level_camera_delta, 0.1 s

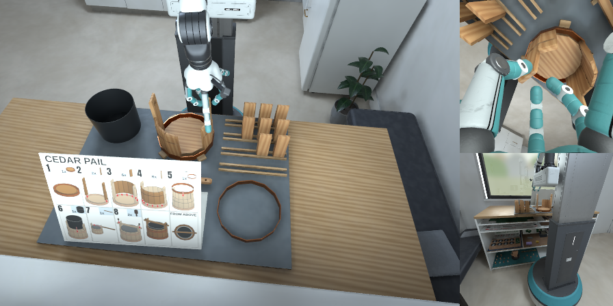R -60 610 606, 6 99 9, -97 3 24, 28, tips 0 -22 147, 112 -37 130, 13 18 147, -13 18 147, -110 -36 132. Base. Camera 1704, 1 83 56, 100 -2 0

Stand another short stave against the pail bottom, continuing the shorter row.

R527475507497465498501t500500500i500500500m500500500r499500499l497499497 B500500500
